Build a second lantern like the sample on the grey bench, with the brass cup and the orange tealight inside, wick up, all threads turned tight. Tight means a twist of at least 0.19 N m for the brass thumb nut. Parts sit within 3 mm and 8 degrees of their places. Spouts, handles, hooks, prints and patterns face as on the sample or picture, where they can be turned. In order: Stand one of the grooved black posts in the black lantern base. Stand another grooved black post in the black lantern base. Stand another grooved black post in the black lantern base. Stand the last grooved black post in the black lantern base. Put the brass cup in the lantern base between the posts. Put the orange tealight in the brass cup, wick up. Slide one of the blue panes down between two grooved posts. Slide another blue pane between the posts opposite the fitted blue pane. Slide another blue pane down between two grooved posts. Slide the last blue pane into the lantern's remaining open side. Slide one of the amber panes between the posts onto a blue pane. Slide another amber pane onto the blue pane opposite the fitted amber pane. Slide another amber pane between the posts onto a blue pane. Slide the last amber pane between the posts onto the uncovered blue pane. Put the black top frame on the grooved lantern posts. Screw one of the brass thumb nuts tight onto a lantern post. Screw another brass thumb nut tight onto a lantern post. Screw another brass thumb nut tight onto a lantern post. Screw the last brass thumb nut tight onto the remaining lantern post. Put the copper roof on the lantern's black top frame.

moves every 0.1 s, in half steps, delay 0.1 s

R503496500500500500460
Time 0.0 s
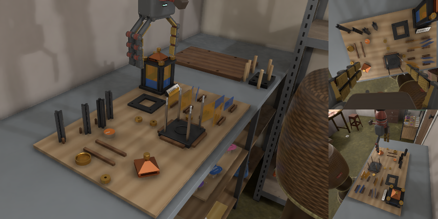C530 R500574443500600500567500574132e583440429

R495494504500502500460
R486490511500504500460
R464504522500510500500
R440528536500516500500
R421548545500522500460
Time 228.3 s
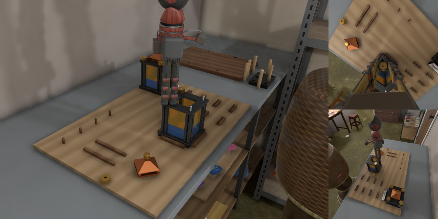C530 R510599441500600500466500594033e576449430

R503498500500390500500
R503496500500388500500
R503496500500388500500
R503496500500390500500
R503498500498390501500
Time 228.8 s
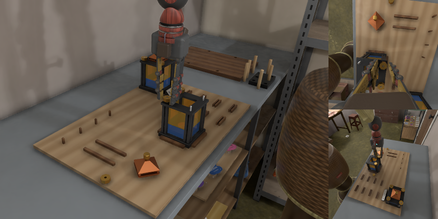C530 R510599441501600500403500525033e576449430

R504498499498390501500
R503496500500390500500
R503496500501390502500
R502496499500394500483
R504496499500422500500
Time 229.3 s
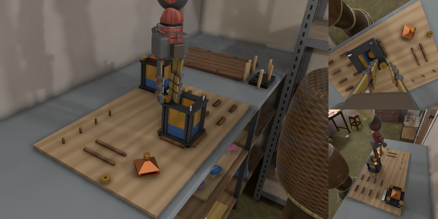C530 R510599441500600500424501434033e576449430

R503496500500456500500
R503496500498482501500
hold
hold
R503496500500508500500
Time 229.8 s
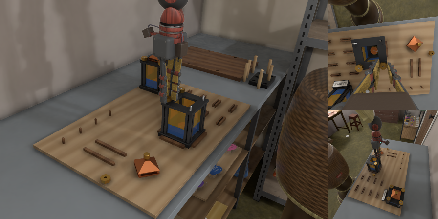C530 R510599441500600500439500420023e576449430

R503496500500544500500
R503496500500584500500
R503496500500608500500
R503496500500612500500
R503496500502612499500
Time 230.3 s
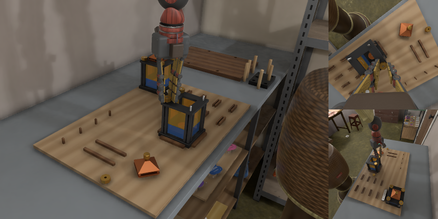C530 R510599441500600500403500477023e577449430

R503496500502612499500
R503496500500612500500
R503496500500612500500
R503496500500612500500
R503496500500612500500
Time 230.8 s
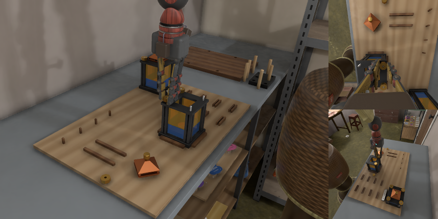C530 R510599441500600500427500569023e576449430

R503496500500612500500
R503496500500612500500
R503496500500612500500
R504496499500612500500
R504496499500612500500
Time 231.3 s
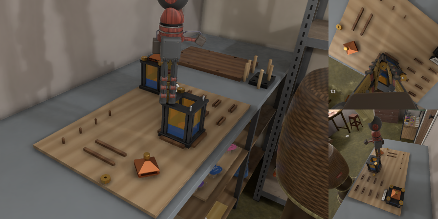C530 R510599441500600500517500599023e576449430

R504496499500612500500
R504496499500612500500
R504496499500612500500
R504496499500612500500
R504496499500610500500
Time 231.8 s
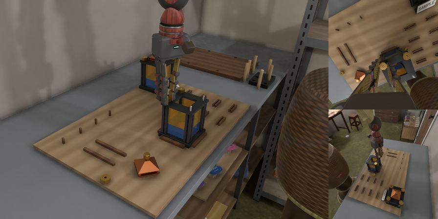C530 R510599441500600500592500540023e577449430

R504496499500610500500
R503496500500612500500
R503496500500612500500
R503496500500612500500
R503496500500612500500
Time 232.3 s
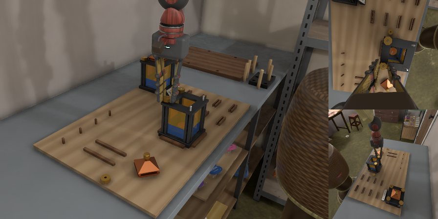C530 R510599441500600500584500446023e577449430

R503496500500612500500
R503496500500612500500
R503496500500606500510
R503496500500572500500
R503496500500532500500
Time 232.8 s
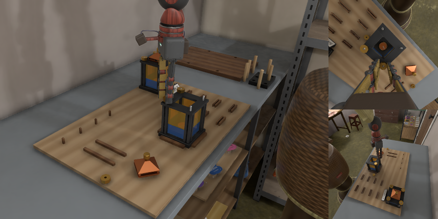C530 R510599441500600500511500401023e577449430

R503496500500508500500
hold
hold
hold
hold
R504496499500458500500
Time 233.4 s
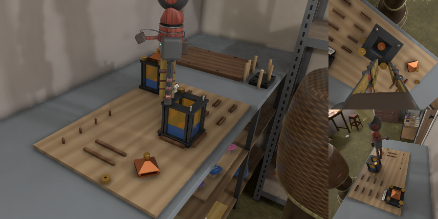C530 R510599441500600500508500400033e577449430

R504496499500414500500
R503496500500392500500
R503498500500390500500
R503498500500390500500
R503496500500390500500
